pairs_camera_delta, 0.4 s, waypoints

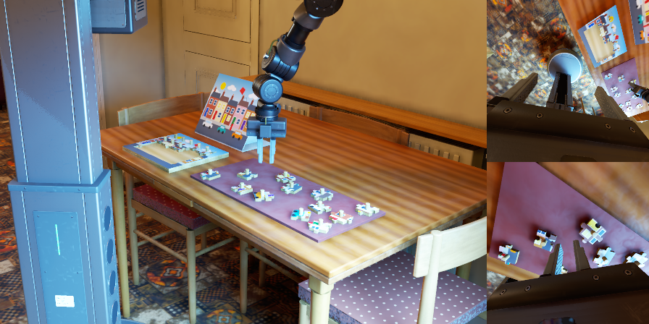R 66 -10 1701, 0 94 34, 99 5 -12, 22. L -442 -445 1679, -1 94 34, 100 2 -4, 110. Base. Camera 1420, 1 -94 -34

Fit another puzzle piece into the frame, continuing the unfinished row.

R: position x=+126 y=+44 z=-104 rotation rx=+0.2 ry=+18.6 rz=+6.9 | L: position x=+0 y=+0 z=+0 | base forward=+0 left=+0 turn_left=+0.0
